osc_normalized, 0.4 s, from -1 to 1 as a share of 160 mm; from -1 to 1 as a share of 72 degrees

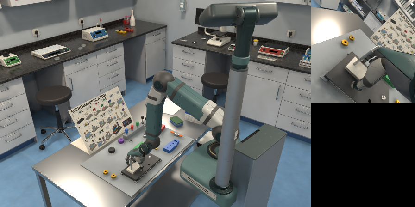R 510 152 42, 0 2 -100, 96 27 0, 51, tips 15 0 124, 15 90 125, 6 43 71. Base. Camera -471 875 1125, 65 -58 -49, -67 -74 0

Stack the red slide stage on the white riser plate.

[0.002, -0.005, 0.443, 0.000, 0.000, 0.000, 0.03, 0.001, 0.031, 0.001, -0.002, -0.009, 0.002, 0.000, 0.001, 0.007, 0.000, 0.000, 0.000]
